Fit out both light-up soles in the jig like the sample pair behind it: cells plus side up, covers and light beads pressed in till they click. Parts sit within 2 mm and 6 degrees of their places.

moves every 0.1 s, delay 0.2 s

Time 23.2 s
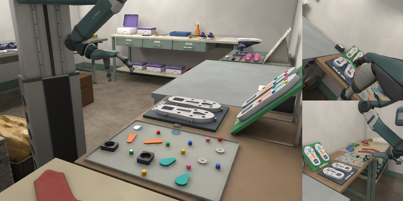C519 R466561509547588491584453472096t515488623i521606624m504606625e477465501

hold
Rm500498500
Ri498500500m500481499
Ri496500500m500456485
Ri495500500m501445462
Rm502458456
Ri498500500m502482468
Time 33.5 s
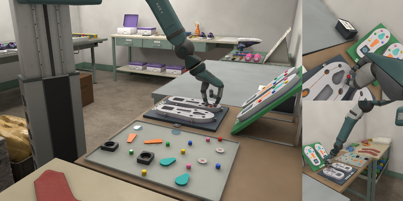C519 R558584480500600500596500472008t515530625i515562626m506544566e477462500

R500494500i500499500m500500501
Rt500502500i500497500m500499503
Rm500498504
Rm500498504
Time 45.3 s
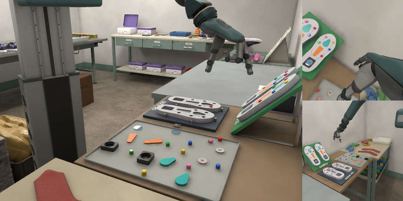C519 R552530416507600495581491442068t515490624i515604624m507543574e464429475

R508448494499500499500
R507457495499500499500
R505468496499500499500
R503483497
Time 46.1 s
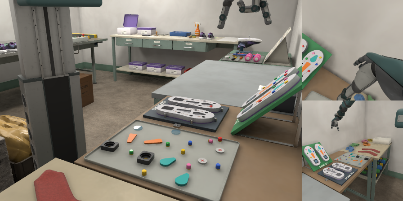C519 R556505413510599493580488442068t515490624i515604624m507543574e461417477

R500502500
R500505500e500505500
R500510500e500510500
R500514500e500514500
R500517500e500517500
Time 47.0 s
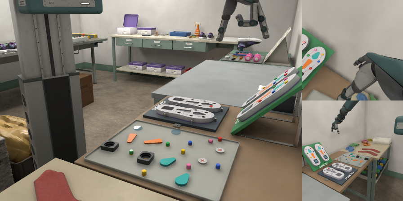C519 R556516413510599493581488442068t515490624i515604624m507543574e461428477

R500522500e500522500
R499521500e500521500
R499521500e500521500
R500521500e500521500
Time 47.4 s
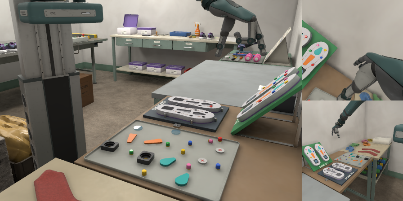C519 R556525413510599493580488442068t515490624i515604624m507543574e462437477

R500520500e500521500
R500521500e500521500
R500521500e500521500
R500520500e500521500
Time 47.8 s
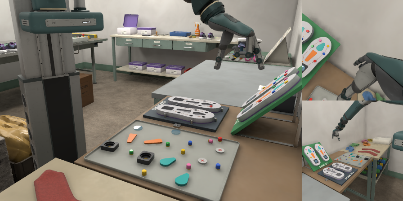C519 R556534413510599493580488442068t515490624i515604624m507543574e462446477

R500521500e500522500
R500522500e500522500
R500521500e500521500
R500520500e500520500
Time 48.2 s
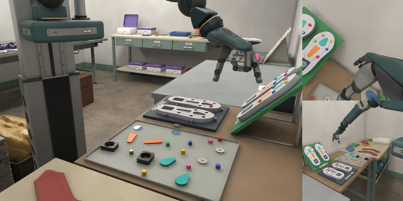C519 R556543413510599493581488442068t515490624i515604624m507543574e462455477

R499520500e500520500
R500521500e500521500
R500521500e500522500
R500522500e500522500
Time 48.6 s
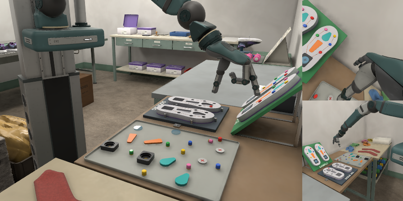C519 R556552413510599493580488442068t515490624i515604624m507543574e462463477

R500521500e500521500
R500520500e500521500
R500520500e500521500
R499521500e500521500
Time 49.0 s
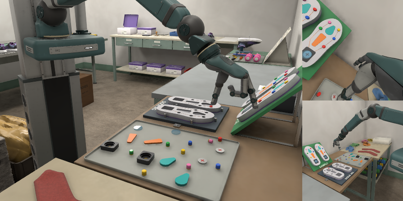C519 R556560413510599493580488442068t515490624i515604624m507543574e462472477

R500521500e500521500
R500521500e500521500
R500521500e500521500
R500521500e500521500
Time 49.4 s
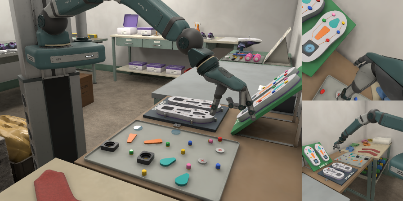C519 R556569413510599493580488442068t515490624i515604624m507543574e462481477

R500520500e500521500
R500519500e499520500
R500516500e499519501
R500512500e499515501
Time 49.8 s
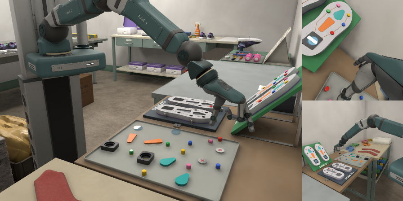C519 R556577413510599493581488442068t515490624i515604624m507543574e462489477

R500508500e499509500
hold
hold
hold
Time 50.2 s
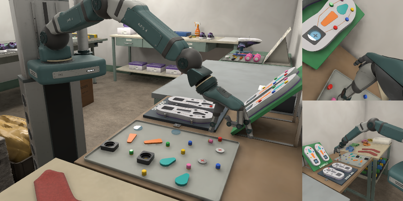C519 R556581413510599493580488442068t515490624i515604624m507543574e461493477

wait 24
R499501500
R499507500
R499513499
R499515499
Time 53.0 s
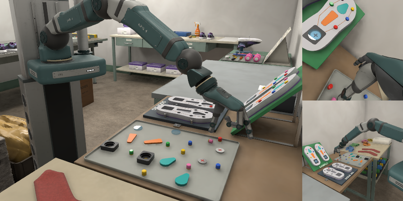C519 R556582413510599493580488442068t515490624i515604624m507543574e461494477

R499513500
R500510501
R500507500
hold
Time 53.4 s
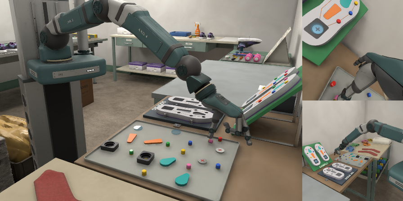C519 R556587413510599493580488442068t515490624i515604624m507543574e462497476

R499504500
R496504504t501501500
R493504507
R491505509
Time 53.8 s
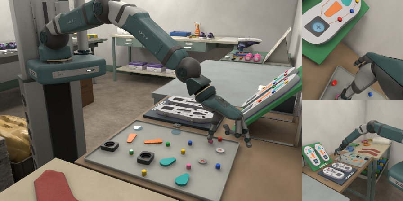C519 R556587413509599493580488442069t514489623i515604624m507543574e462496476

R491504508t502500500
R494497505
R497489503
R498486502
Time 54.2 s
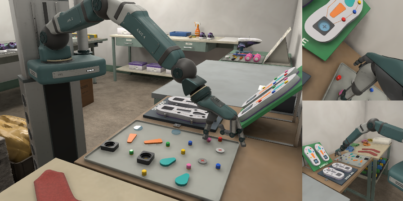C519 R552589416510599493581488442069t515489623i515604624m507543574e461492477

R499486501t499500500
hold
R500497500
R500500500
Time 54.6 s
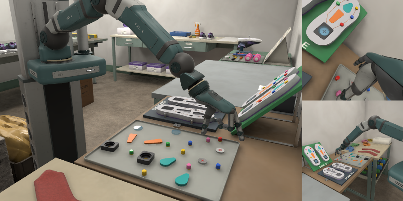C519 R552583417510599493581488442069t515489623i515604624m507543574e460488478

hold
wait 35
R496500503501500501500t500509501i500492501
R493501505502500503500t500516501i500484501
R491502507502500503500t500515501i500485501
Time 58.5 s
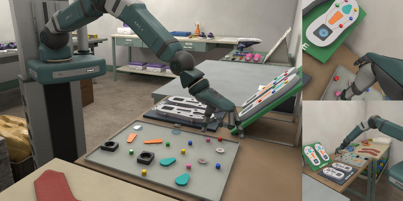C519 R551583417509599493581489442066t515491624i515602625m507543574e460488478

R490503507503500504500t500512500i500488500
R489503508503500504500t500513500i500488500
R490502508503500504500t500513500i500488500
R490502507502500504500t500512500i500488500
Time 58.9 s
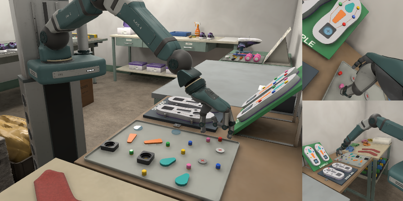C519 R547584420504600497581495442039t515509624i515583625m507543574e459486479

R492502506502500503500t500509500i500495500
R495501504t500502500i500495500
R498501502501500501500t500502500
Rt500502499i500495499
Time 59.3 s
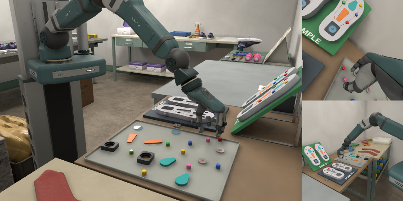C519 R543585423500600500581499442022t515521625i515573625m507543574e458484480

Rt502515497i502485497m500500498
Rt500505499i500495499m500501500
Rt501511498i501489498m500500498
Rt499499502i499501502m500500501
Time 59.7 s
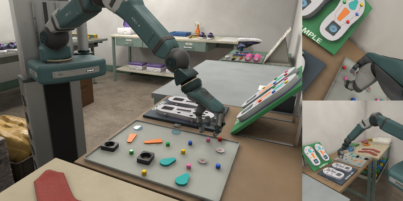C519 R543585423500600500581500442008t516530623i516562624m507543573e458484479

R500505500
R500510499t499499502i499500502
R500513499t500504500i500496500
R499512499t500506500i501494500
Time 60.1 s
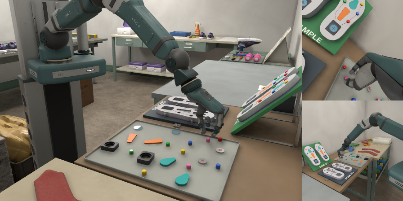C519 R543587423500600500581500442008t515529625i515562626m507543574e458485479

R499507500t500506500i501494500
R500502500t500505500i501494500
Rt500503499i500496499
R500501500t501505498i501494497m500500498
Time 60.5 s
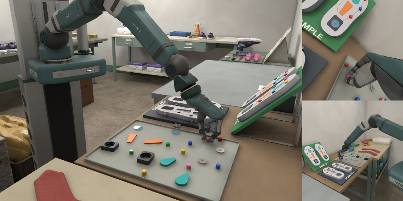C519 R543590423500600500581500442001t515534625i516557627m507543574e459487478

Rm500500497
Ri501495498m500500497
R500498500m500500497
R500489501
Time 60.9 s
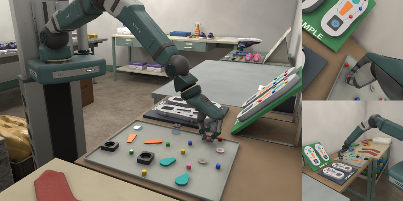C519 R543590423500600500581500442001t515534624i516557625m507543571e459487478

R501480504m500500497
R505474517500497500500
R510477531500495500500
R514485543500493500500m500501498
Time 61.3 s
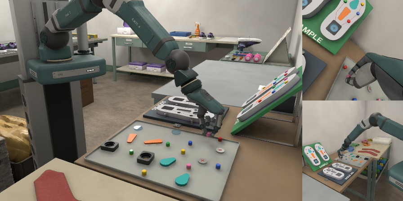C519 R544584425500600500582500443001t515534624i516557626m507544568e458482481

R515494550500492500500
R516499553500491500500
R517500554500491500500
R517500554500491500500
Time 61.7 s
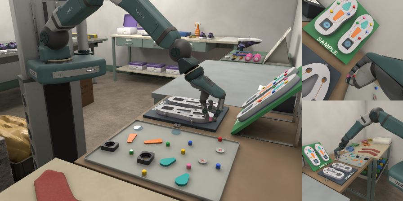C519 R550580444500600500588500452002t515534624i516557626m507545566e459477489

R517500554500491500500
R517500554500491500500
R517500554500491500500
R517500554500491501500
